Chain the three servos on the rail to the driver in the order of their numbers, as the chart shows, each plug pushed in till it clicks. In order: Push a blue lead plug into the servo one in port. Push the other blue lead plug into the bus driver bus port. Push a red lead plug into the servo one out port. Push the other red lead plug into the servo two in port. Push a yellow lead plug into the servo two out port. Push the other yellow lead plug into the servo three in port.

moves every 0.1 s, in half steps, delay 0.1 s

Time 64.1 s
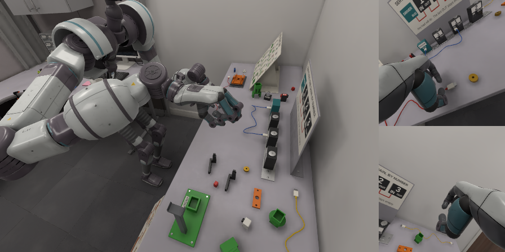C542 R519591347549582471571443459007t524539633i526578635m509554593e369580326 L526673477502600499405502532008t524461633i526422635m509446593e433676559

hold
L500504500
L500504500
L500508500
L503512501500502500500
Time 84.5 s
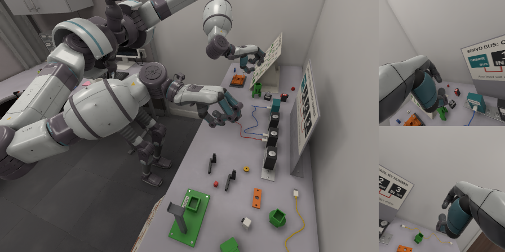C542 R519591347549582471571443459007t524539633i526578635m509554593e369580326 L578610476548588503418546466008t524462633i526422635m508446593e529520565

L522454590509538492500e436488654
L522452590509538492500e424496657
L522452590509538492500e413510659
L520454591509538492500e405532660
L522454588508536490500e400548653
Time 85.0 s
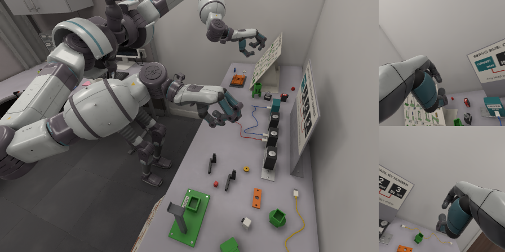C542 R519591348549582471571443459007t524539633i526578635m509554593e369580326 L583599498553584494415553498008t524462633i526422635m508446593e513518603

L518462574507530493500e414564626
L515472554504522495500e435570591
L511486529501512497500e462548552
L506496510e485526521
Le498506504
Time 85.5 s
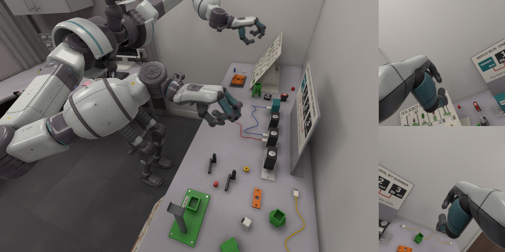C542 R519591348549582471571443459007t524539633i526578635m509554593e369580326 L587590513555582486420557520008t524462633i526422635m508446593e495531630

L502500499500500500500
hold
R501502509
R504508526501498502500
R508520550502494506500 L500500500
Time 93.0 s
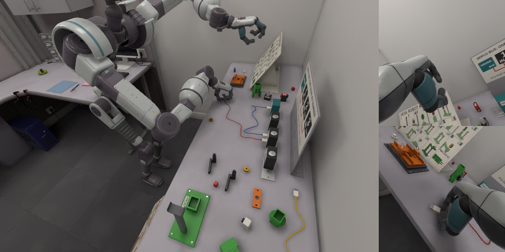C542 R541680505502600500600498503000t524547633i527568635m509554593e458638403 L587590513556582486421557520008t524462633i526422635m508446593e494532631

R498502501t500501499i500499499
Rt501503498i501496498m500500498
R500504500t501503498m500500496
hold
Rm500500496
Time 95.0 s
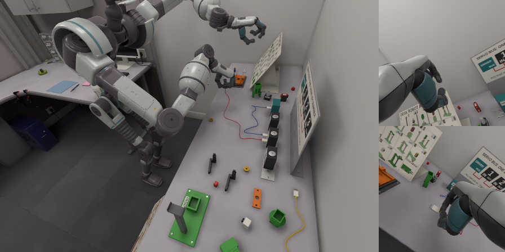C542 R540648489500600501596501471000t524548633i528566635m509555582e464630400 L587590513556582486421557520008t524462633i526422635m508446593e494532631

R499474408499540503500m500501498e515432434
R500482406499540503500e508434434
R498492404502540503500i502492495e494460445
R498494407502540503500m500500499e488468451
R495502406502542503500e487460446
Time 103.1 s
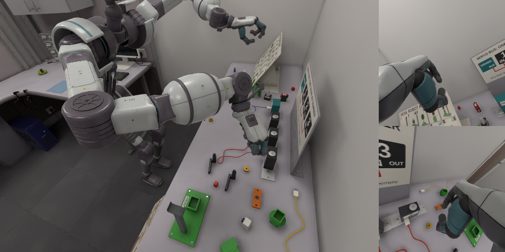C542 R547638362504600509530507405008t524538633i527578635m508554593e432567337 L587590513556582486421557520008t524462633i526422635m508446593e494532631

R515494448496460500500
R523500450494460499500e476492489
R532504449494460499500e483492492
R542514450494460499500e497500499
R552520448494460499500e508508505
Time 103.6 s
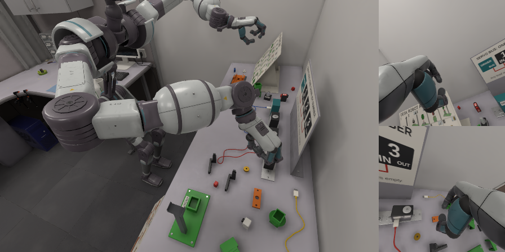C542 R551637350500600505561504421008t524538633i527578635m508554593e425564333 L587590513556582486421557520008t524462633i526422635m508446593e494532631

R564532448496460498500e524516511
R573544447495460496500e537524517
R578556448495460496500e547530525
R576562452495464496500e553534531
R562566463497472495500
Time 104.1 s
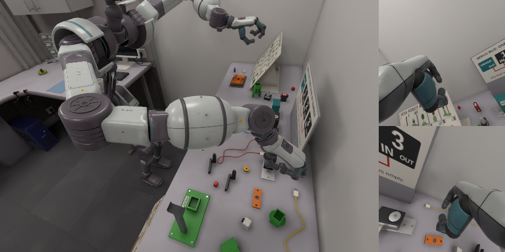C542 R567645337499600501585501447008t524538633i527578635m508554593e432568337 L587590513556582486421557520008t524462633i526422635m508446593e494531631

R545566474498482497500
R532564482498490497500
R524568489
R516574492499498498500e527536523
R516574495e526534526
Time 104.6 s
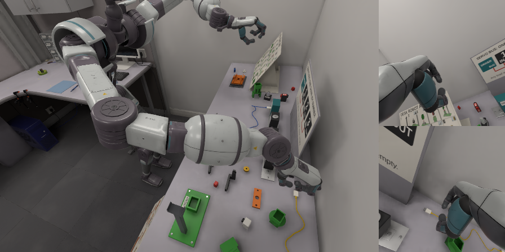C542 R578661330501600499592499461008t524538633i527578635m508554593e442578344 L587590513556582486421557520008t524462633i526422635m508446593e494532631

R512560497
R509542499
R504520500
R500508500
hold
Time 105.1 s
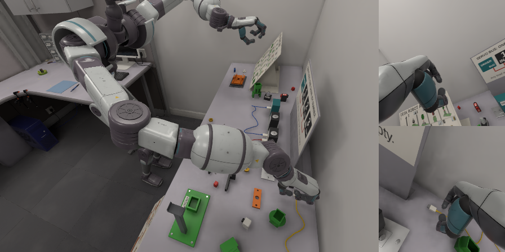C542 R581674329501600500592499461008t524538633i527578635m508554593e447584349 L587590513556582486421557520008t524462633i526422635m508446593e494532631

hold
hold
hold
R503504501
R504508502
R506510501
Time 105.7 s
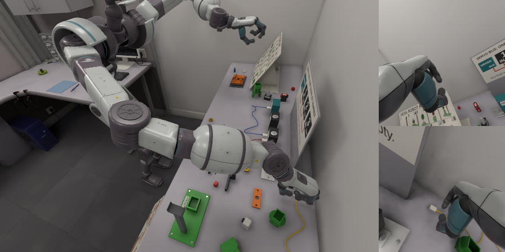C542 R581675329501600499592499461008t524538633i527578635m508554593e447584349 L587590513556582486421557520008t524462633i526422635m508446593e494532631

R506510498
R506510498
R506510501501498497500
R506510501
R503510501
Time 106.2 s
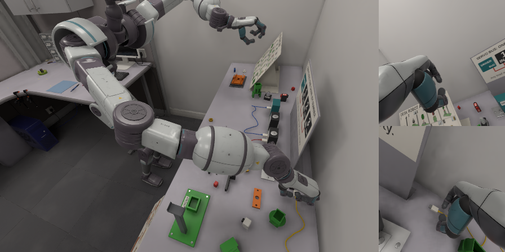C542 R582677329502600500592498462008t524538633i527578635m508554593e449586351 L587590513556582486421557520008t524462633i526422635m508446593e494532631

R503512501
R503512501
R501512502
R500512500
R499512498
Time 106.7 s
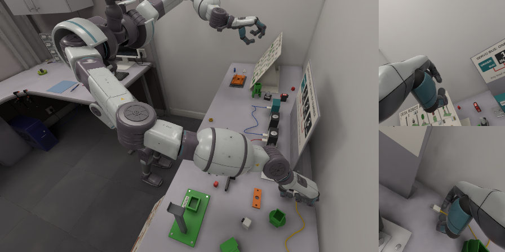C542 R583680330502600500592498462008t524538633i527578635m508554593e450588352 L587590513556582486421557520008t524462633i526422635m508446593e494532631

R499512498
R500510500
R500500500
hold
Ri499500500
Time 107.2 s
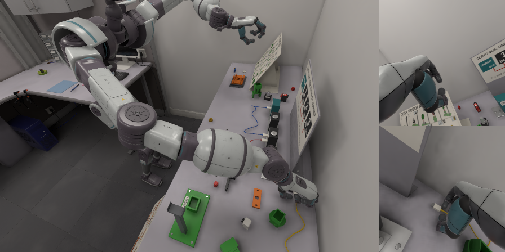C542 R583681329502600500592498462008t524538633i527578635m508554593e450589353 L587590513556582486421557520008t524462633i526422635m508446593e494532631

hold
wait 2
Rt500503500i500498500
Rt500505500i500495500
R500502500
R500504500t500503500i501495500
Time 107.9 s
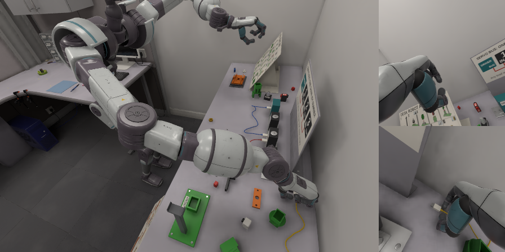C542 R583681329502600500592498462003t524542633i527575635m508554593e450589353 L587590513556582486421557520008t524462633i526422635m508446593e494532631

Rt500503500i501495500
hold
Rt500503500i500496500
Rt500503500i500496500
Rt500503500i500496501
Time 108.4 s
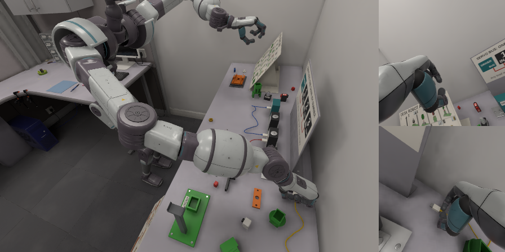C542 R583681329502600500592498462000t524546633i527569635m508554593e450589353 L587590513556582486421557520008t524462633i526422635m508446593e494532631

Rt500504500
Rt500504500i500497500
Rt500501499i500499499
Rt501503498i501496498m500500498
Rm501500496
hold
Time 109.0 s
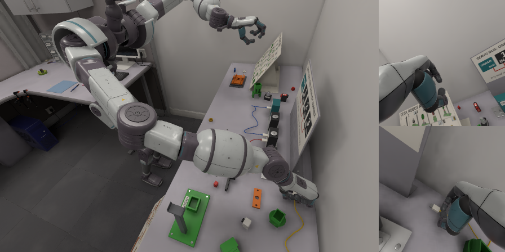C542 R583681329502600500592498462000t524548633i528566635m508554592e450589353 L587590513556582486421557520008t524462633i526422635m508446593e494532631

Rm500500496
hold
Rm500500498
hold
R500500500m500500499
R498496501
R497488502
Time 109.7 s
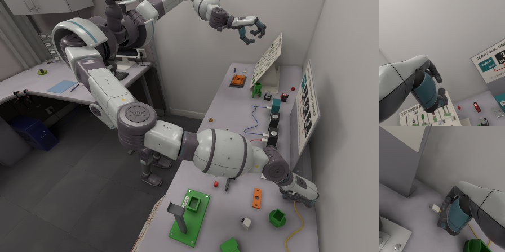C542 R583681329502600500592498462000t524548633i528566635m509554587e450589353 L587590513556582486421557520008t524462633i526422635m508446593e494532631

R497466502501500497500m500500499
R496440500505498492500m500501498
R497418499506496487500m500500497
R497410499508496483500m500500497e454466461
R497406499510496482500m500500498e455466462
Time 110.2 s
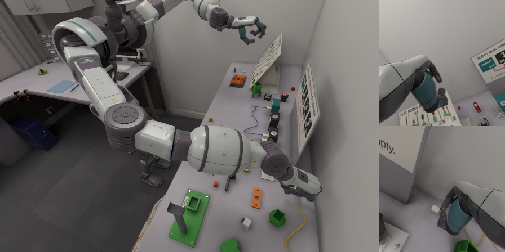C542 R583669330508600502593493463000t524548633i528566635m509555584e445585348 L587590513556582486421557520008t524462633i526422635m508446593e494532631

R497406499512496481500e454470465
R497402499512494481500m500500501e455474469
R499396498512494481500e454472472
R499386498512494478500m500500502e461472472
R499384498513496480500m500500502e459472476
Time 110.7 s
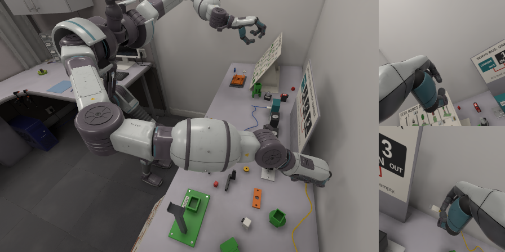C542 R583643330525596511592480466000t524548633i528566635m509554584e434577339 L587590513556582486421557520008t524462633i526422635m508446593e494531631

R498380497513496480500e463474479
R498376497513494480500e465476482
R496380498514494481500e467480485
R498378497514494481500e474480488
R499378498513494480500e479482490
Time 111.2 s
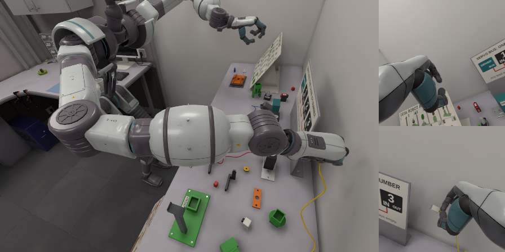C542 R583613330540589522589469466000t524548633i528566635m509554585e425571334 L587590513556582486421557520008t524462633i526422635m508446593e494532631

R499378498513496480500e480484491
R499380498513496480500e486484492
R499380498514496481500e492484495
R498396494510496486500e496484498
R497414492506498491500m500500499e502484499
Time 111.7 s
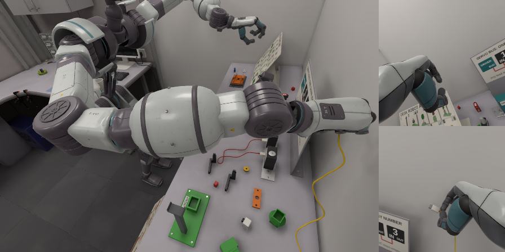C542 R583582330553578533584458466000t524548633i528566635m509554585e421566332 L587590513556582486421557520008t524462633i526422635m508446593e494532631

R497436492m500500498e500480500
R497440492m500500497
R497440492
R495448492m500501498
R496460490
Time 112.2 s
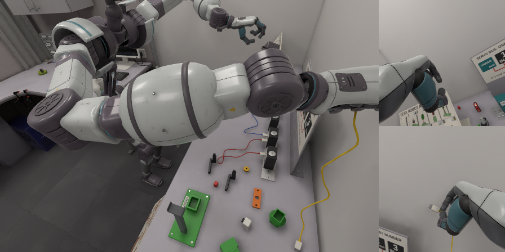C542 R583566328554576535583457465000t524548633i528566635m509554583e421561332 L587590513556582486421557520008t524462633i526422635m508446593e494532631

R496472490
R496480490
R496482490
R496480490
R496480490
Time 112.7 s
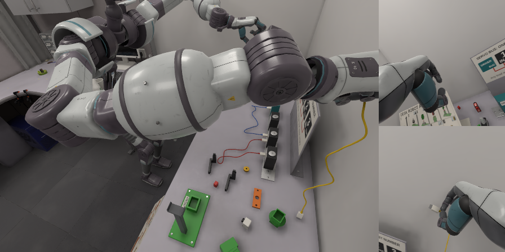C542 R582559325554576535583457465000t524548633i528566635m509555582e422559332 L587590513556582486421557520008t524462633i526422635m508446593e494532631

R496480490
R496482490
R496482490e500486500
R496482490
R496482490
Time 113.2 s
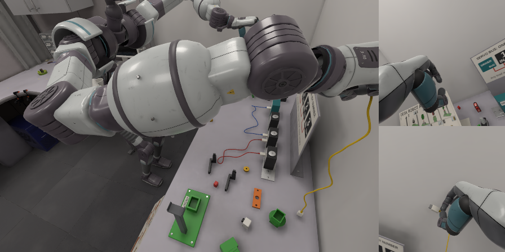C542 R581554323554576535583457465000t524548633i528566635m509555582e422557332 L587590513556582486421557520008t524462633i526422635m508446593e494532631

R495480492
R496478493
R496476493
R497468495
R494454499
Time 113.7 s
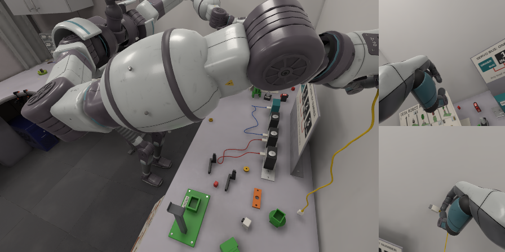C542 R580549321554576535583457466000t524548633i528566635m509555582e422554332 L587590513556582486421557520008t524462633i526422635m508446593e494532631

R494446502
R492440503
R492442503e505470504
R494442502e503468505
R494448502e505468504
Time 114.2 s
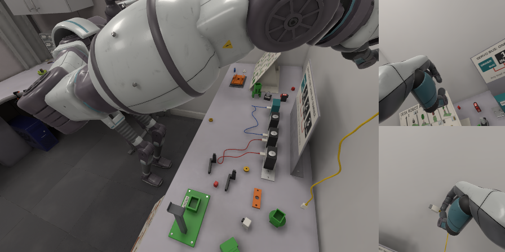C542 R578535321554576535583457466000t524548633i528566635m509555582e424549333 L587590513556582486421557520008t524462633i526422635m508446593e494531631

R496460500
R497474502
R499486503
hold
hold
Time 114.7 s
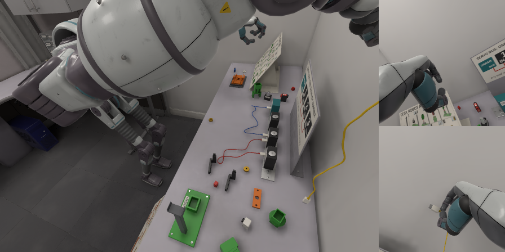C542 R578528321554577535583457466000t524548633i528566635m509555582e425544334 L587590513556582486421557520008t524462633i526422635m508446593e494532631

hold
R500500500
hold
hold
hold
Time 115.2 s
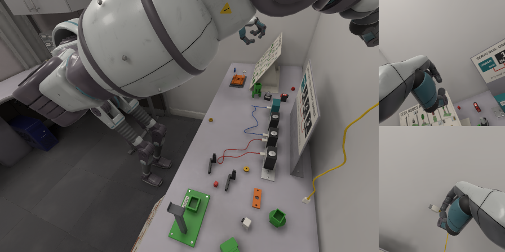C542 R578528321554576535583457466000t524548633i528566635m509555582e425544334 L587590513556582486421557520008t524462633i526422635m508446593e494532631

hold
hold
hold
hold
R490494504
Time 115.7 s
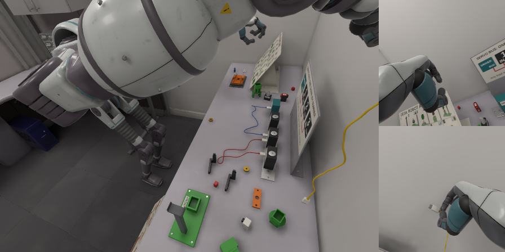C542 R578528321554576535583457466000t524548633i528566635m509555582e425544334 L587590513556582486421557520008t524462633i526422635m508446593e494532631

R479490508
R462482519
R453478530501498497500
R447474543502498499500
R445476551501498502500e447490484
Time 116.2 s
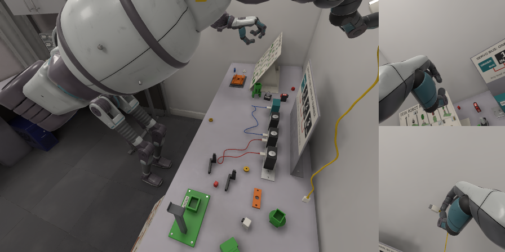C542 R570524326555576535583456466000t524548633i528566635m509555582e418544331 L587590513556582486421557520008t524462633i526422635m508446593e494532631

R446480567500496504500e447488486
R445482582500492504500e455490488
R446492598503488508500m500499501e463496490
R446494610504486510500m500499502e468492494
R448496620503486512500e476490496
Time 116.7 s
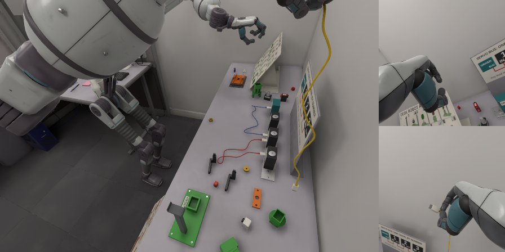C542 R556521345550578538586459470000t524548633i528566635m509555582e405543328 L587590513556582486421557520008t524462633i526422635m508446593e494532631

R449498622503486512500m500500502e485490498
R453500624503484512500m500500502e491486501
R458502624503484512500
R463502625503484512500
R466500626502484511500m500500501
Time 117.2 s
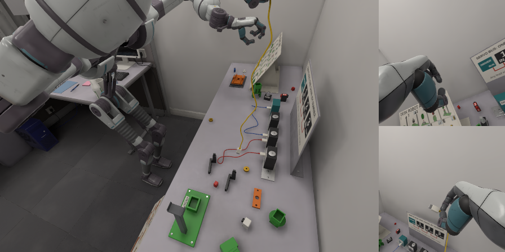C542 R543521376538581545592468479000t524548633i528566635m509554585e401540327 L587590513556582486421557520008t524462633i526422635m508446593e494532631

R470506625502486511500e521480508
R474506623502486511500
R478504623502486511500
R482510621502486511500
R484508621502488511500e547476518
